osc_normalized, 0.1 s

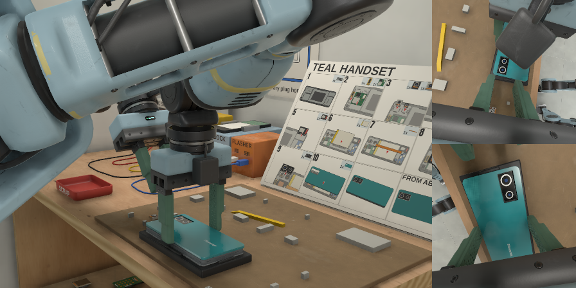R 432 -189 842, 0 0 -100, 97 -23 -1, 73. L 470 -92 886, -12 -57 -82, -98 21 0, 30. Base. Camera -87 -682 1122, 74 64 -21, 65 -76 0

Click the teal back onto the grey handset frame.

[-0.001, -0.002, -0.008, 0.000, 0.000, 0.000, -0.15, 0.000, 0.000, 0.000, 0.000, 0.000, 0.000, 0.45, 0.000, 0.000, 0.000]
